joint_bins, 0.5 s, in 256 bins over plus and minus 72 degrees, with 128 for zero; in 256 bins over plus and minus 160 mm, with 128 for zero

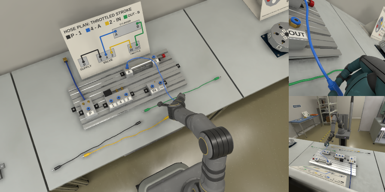R joints 20 29 11 118 90 -32 -51, 487 -148 892, 8 -2 -100, 50 -86 6, 3, tips 15 27 90, 16 47 92, 5 37 53. Torso joints 582. Camera 191 247 2048, 32 -21 -92, -44 -89 4

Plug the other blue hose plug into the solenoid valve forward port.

117 125 136 133 102 121 190 2 128 128 128 128 128 128 128 128 128 128
